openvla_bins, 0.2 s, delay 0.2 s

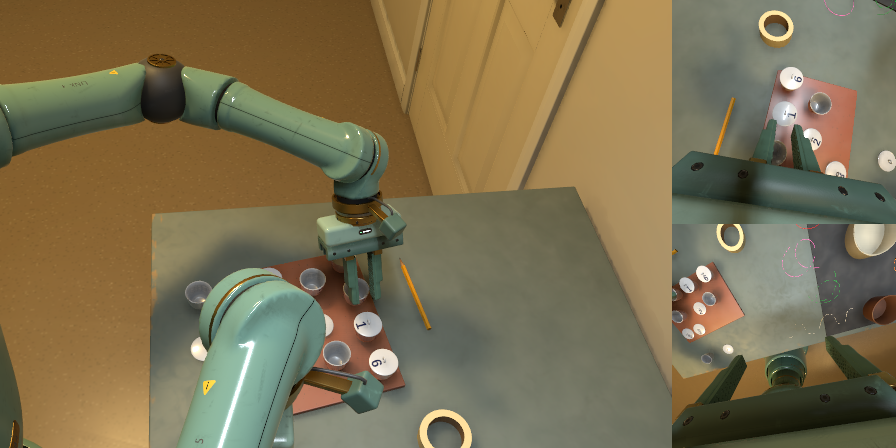R -70 205 686, -8 62 78, 8 79 -61, 110. L 41 99 1032, 8 91 40, -95 20 -25, 22. Camera 951, 8 -61 -79

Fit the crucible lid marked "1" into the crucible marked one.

128 128 128 128 128 128 255 128 129 127 128 128 128 51
